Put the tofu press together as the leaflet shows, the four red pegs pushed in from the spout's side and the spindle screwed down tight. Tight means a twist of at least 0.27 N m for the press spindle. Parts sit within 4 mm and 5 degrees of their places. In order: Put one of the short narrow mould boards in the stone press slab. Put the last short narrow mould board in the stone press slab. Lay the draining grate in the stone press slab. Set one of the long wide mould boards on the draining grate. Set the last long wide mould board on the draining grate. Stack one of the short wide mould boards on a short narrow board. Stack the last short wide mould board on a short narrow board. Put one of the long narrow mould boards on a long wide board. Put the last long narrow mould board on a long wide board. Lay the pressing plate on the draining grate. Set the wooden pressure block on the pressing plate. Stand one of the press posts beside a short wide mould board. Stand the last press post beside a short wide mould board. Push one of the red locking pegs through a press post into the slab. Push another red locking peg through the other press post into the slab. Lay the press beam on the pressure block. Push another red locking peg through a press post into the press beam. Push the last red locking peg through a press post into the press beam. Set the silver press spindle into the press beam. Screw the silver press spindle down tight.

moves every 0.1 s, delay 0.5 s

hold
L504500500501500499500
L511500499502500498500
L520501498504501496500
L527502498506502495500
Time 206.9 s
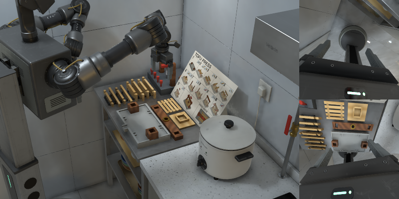C534 R518754683500600500565500424110e505669624 L403793689500600500565500424110e412693741

L526504498506502495500
L519506499
L510506500
hold
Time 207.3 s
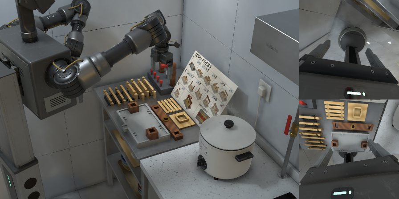C534 R517754683500600500565500424110e505669624 L406793689502600502565500424110e413693739

hold
hold
L500500499
hold
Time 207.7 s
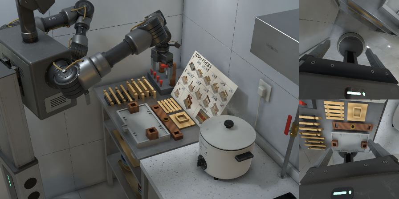C534 R518754682500600500565500424110e505669624 L415795688507599508564502423110e419693733

hold
R499497500 L500497500
R499490500e500491500 L499490500e502489498
R500481500e500482500 L499482500e502480498
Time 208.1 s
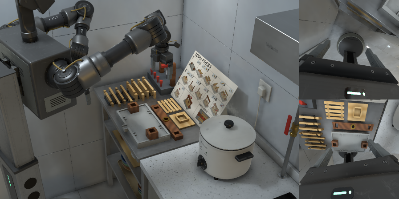C534 R517754683500600500565500424110e505669624 L415795688507599508564502423110e419694733

R500475499e500476500 L500475500e501475499
R499473499e499475500 L500473499e500474500
R499475500e499476500 L500475500e500475499
R500479501e500479500 L500479500e500479499
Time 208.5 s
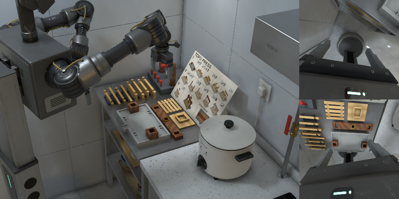C534 R517753683500600500565500424110e505669624 L416794688507599508564502423110e419693733

R500485500e501482501 L500484500e501485500
R500492500 L500492500
hold
hold
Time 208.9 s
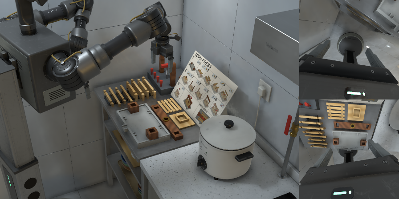C534 R518742683500600500565500424110e504660624 L416784688508599508564502423110e419684733

hold
hold
hold
B500500498
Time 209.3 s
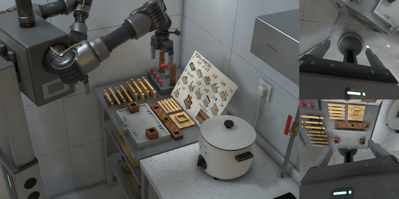C534 R517738683500600500565500424110e505653624 L415779688507599508564502423110e419677733

B500500491
B500500480
R501500498 B500500469
B500500459
B500500451
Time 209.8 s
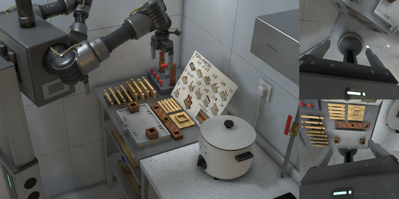C534 R517737683500600500565500424110e505653624 L416779688507599508564502423110e419677733

R501500498 B500500442
L500500499 B500500436
L500500499 B500500431
B500500427
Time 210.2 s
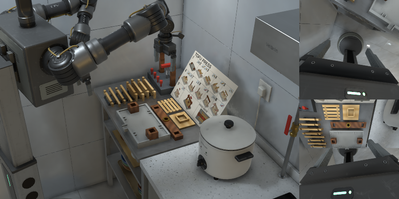C534 R522737673500600500560500420110e505653617 L420779685508599507558501419110e425677730

R499499499 L500499499 B500500423
B500500421
B500500420
B500500421
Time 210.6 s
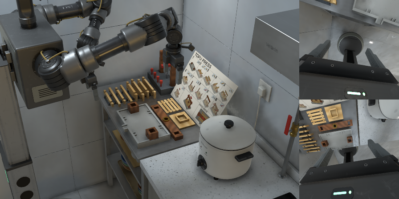C534 R530738644500600500544500410110e503653594 L432779675509599506542501409110e444677719

B500500425
B500500428
B500500433
B500500440
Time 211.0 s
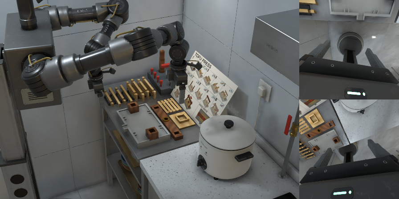C534 R532737606500600500522500402110e495653564 L445779659510599504520502402110e466677700

B500500446
R500500501 B500500456
B500500464
L500500502 B500500476
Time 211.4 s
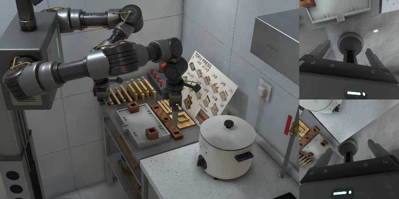C534 R526737570500600500500500400110e479653537 L452779641511599501498502400110e483677676

B500500485
R501499503
hold
hold
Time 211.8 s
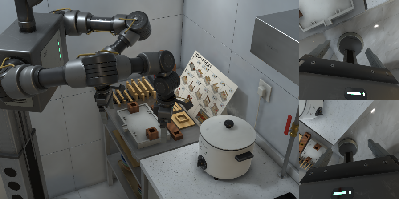C534 R517737547500600500484500401110e465653520 L455779628511599500482502402110e491677657

hold
hold
L500502507500499500460
L501504516500496500460
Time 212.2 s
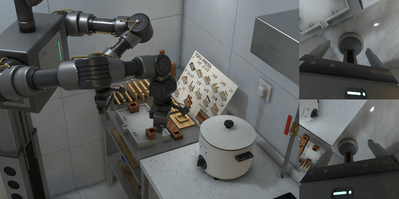C534 R514737542500600500481500402110e460653516 L456779626511599499478502402110e493677651

L501507529501491501460
L502509539502486502460
L502511549503478503460
L502512554504471503460e506508546
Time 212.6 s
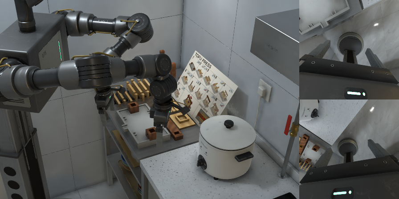C534 R514737542500600500481500402110e460653516 L456779626511599499479502402110e493677651

L502514556506467502460e503511549
L502513556507466501460e499519557
L501513557507465500500
L501514556507465500500
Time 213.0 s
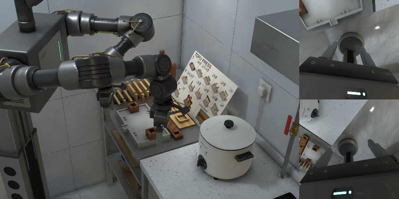C534 R514737543500600500481500402110e460653516 L456782639509600503494503400070e495680660

L502512556508466499500e487510557
L502513556509466498500e483513559
L502513555510466496500
L502513555510466495500
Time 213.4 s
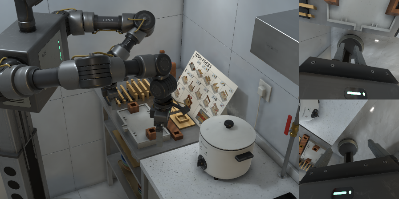C534 R514737542500600500481500402110e460653516 L457788662502599513540511409030e496686682

L502514555511467495500
L502515555511467494500e477507541
L502515555512468493500e475512537
L501516555512468492500
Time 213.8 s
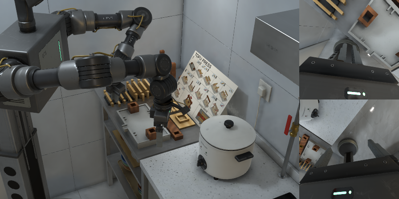C534 R514737543500600500481500402110e460653516 L458793685495597524579519441016e491691707

L501519554512470491500
L502521552512473491500e477515524
L503522545510480493500e480516519
L502521536506487495500e482515515
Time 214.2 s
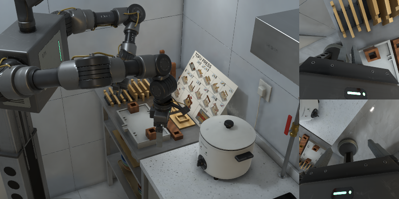C534 R514737543500600500481500402110e460653516 L459799708488593535598517488016e482694725

L501519522503493497500e486515510
L500515511
L500509504
hold
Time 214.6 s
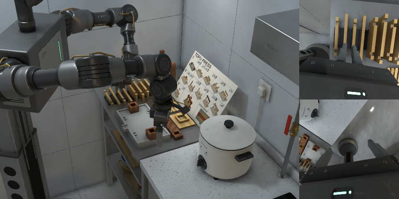C534 R514737543500600500481500402110e460653516 L459807730482588544595504531016e472700738

hold
hold
hold
L501504500
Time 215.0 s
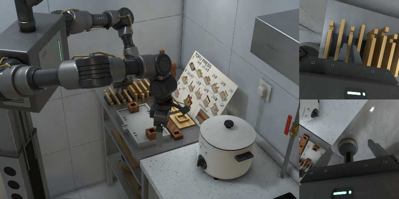C534 R514737543500600500481500402110e460653516 L460815739480587546592500539016e466705742

L502508500
L501511499
L500512499e499511497
L500512500e497512498
L500511500e496511499
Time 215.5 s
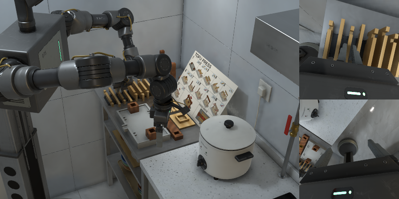C534 R514737543500600500481500402110e460653516 L460815739481587546592500539016e466706742

L500510500
L500509500
L500506499
hold
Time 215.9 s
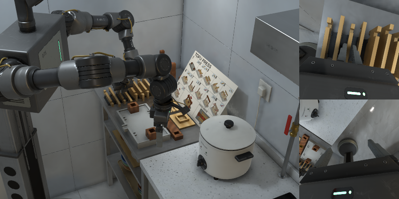C534 R515737543500600500481500402110e460653516 L460819739481587546592500539016e467709741

L500500500
L500500500500499500484
hold
hold
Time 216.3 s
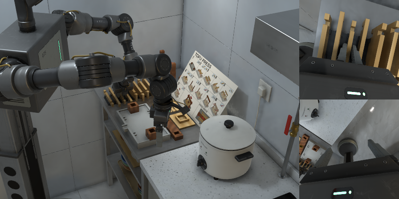C534 R514737543500600500481500402110e460653516 L460824739481587546592500539016e466713740

L500500500
hold
hold
L500492500
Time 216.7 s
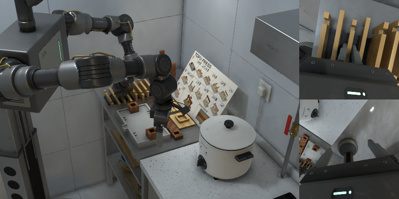C534 R514737543500600500481500402110e460653516 L460824739480587546592500539016e466713740

L500484500
L500474499500499499500
L500467498500495499500
L502459492498486497500
L505454484496477495500
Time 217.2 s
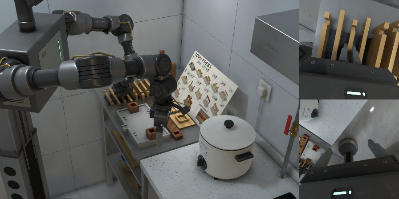C534 R514737543500600500481500402110e460653516 L460824739480587546592500540011e466713740

L510457474495470495500e497470510
L515463464495466496500e507474499
L519473455495465498500e516479489
L522483450496465499500e521485483
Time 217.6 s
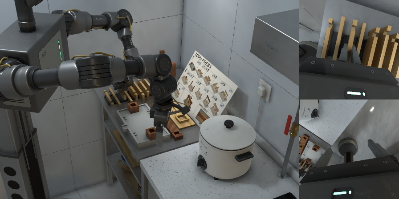C534 R514737543500600500481500402110e460653516 L460815738480587545591499542011e464707744

L525492448497465500500e523494479
L525498448498465501500
L524505449498465503500
L523513450498465505500
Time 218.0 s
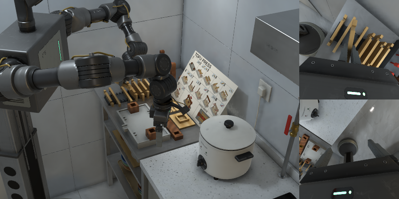C534 R514737543500600500481500402110e460653516 L464797728472592529567497574011e463695748

L521524454499466506500
L518532461499469506500
L512537473500475506500
L507536484500483504500
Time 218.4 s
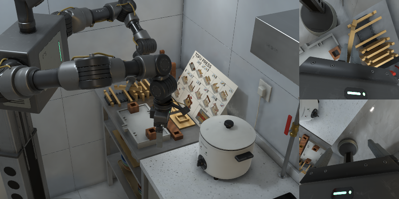C534 R515737542500600500481500402110e460653517 L474793707463592509523500597011e471692740

L503529493500490502500
L501520498
L500510500
hold
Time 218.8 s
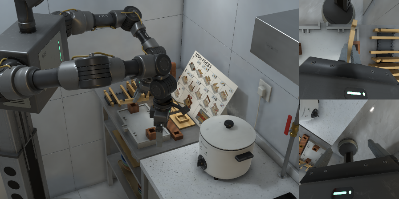C534 R514737543500600500481500402110e460653517 L483802688456589488475501597011e478702729

L500501500
hold
hold
hold
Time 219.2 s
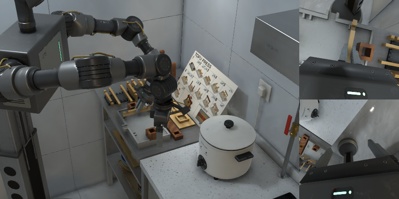C534 R515737543500600500481500402110e460653517 L485814684454587480459500591011e479711724

hold
L500501500499499500500
L501502501
L501504501
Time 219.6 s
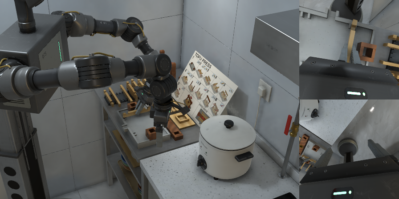C534 R514737543500600500481500402110e460653517 L485815684455587480459500591011e479712723

L500505500
L500505500
L500505500
L499505500
L499504500
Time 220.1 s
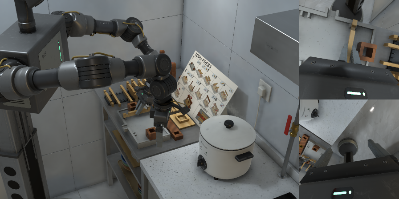C534 R514737543500600500481500402110e460653517 L485816684455587479459500591011e479712724

hold
hold
L500501500500500500511
hold
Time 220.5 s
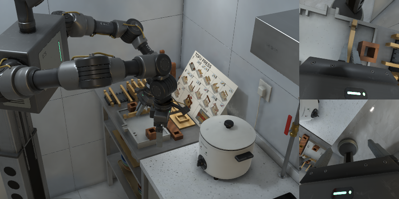C534 R514737543500600500481500402110e460653517 L485818684455587479459500591011e479713723

hold
hold
hold
hold
L499497501
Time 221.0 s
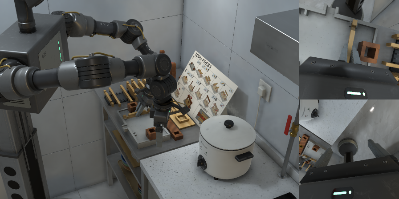C534 R514737543500600500481500402110e460653517 L485818684455587479459500591011e479714722

L499490501
L500478501500501499500
L498467502500504499500
L494459507500511497500
L487455515500521494500
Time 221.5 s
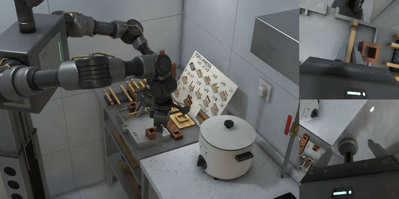C534 R514737542500600500481500402110e460653517 L485818684455587479459500591022e479714722

L478458525500529493500
L470468533500532494500
L465479539501534495494e483476524
L462487543502535496500e484481521
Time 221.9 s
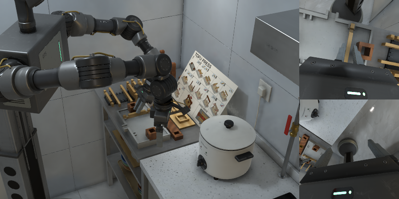C534 R515737543500600500481500402110e460653517 L485811685455587480461501592022e478709726

L462494543502535498500
L461500543503535500500
L462506542504535501500
L463514541504534503500
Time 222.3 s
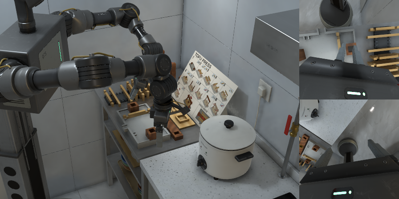C534 R514737542500600500481500402110e460653517 L477794694459591496496503600022e474696736

L466523538505534504500
L472532533505532505500
L479538524505527505500
L488539515504520504500e510529482
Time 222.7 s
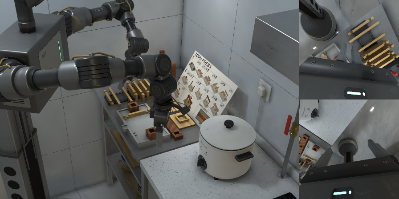C534 R514737543500600500481500402110e460653517 L461791712467593518545499589016e467692745

L494533507503512503500
L498524503501506501500
L499515501
L499506500500500500500
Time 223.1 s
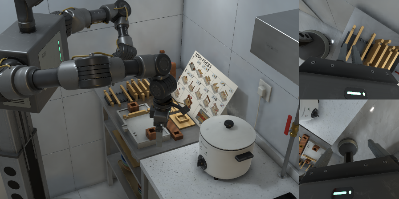C534 R514737543500600500481500402110e460653517 L447800728476589537582498557016e463699747

hold
hold
hold
hold
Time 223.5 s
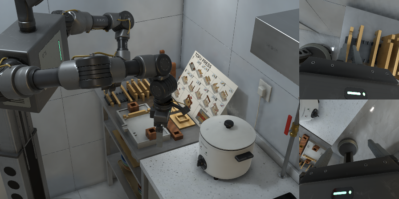C534 R515737543500600500481500402110e460653516 L444814732480586546592500539016e466710741

hold
hold
L500504500
L501508501
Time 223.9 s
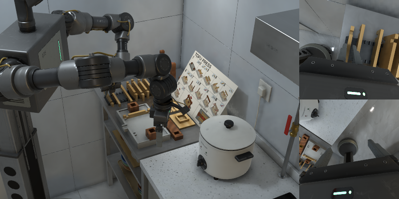C534 R514737543500600500481500402110e460653516 L443815732480586546592500539016e467711740

L501511500
L500512500e496509500
L500512500e494510502
L499511501e494510501
L499510500
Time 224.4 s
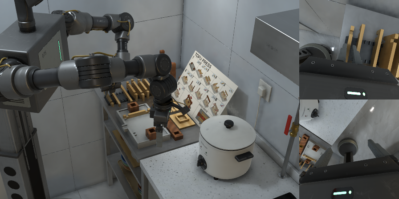C534 R514737543500600500481500402110e460653516 L443816732480586546592500539016e467711740

L500509500
L500506499
hold
hold
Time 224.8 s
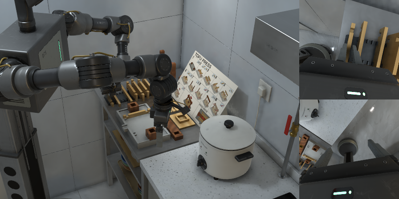C534 R515737543500600500481500402110e460653516 L444821732480586546592500540016e465715739

L500500500499500500484
hold
hold
hold
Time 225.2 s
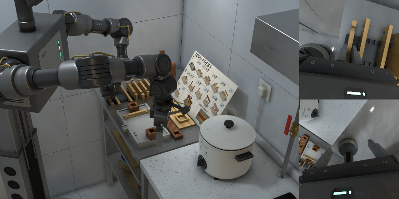C534 R514737543500600500481500402110e460653516 L444824732480586546592500539016e465717739

hold
hold
L500492500
L500482499
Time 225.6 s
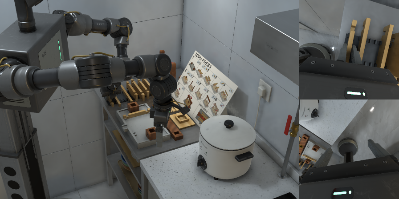C534 R514737543500600500481500402110e460653516 L444824732480587545592501539012e464717739

L503473496500498499500
L507468489500495498500
L517469474498487497500
L527474460496478496500
L534482449495471496500e524481481
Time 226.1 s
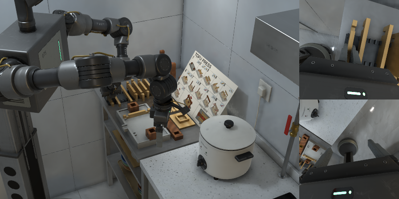C534 R514737543500600500481500402110e460653516 L444823732480587545592501539011e464716739

L538488443495467496500e527482476
L540493442496465497500
L540496442496464498500
L540498441496464499500
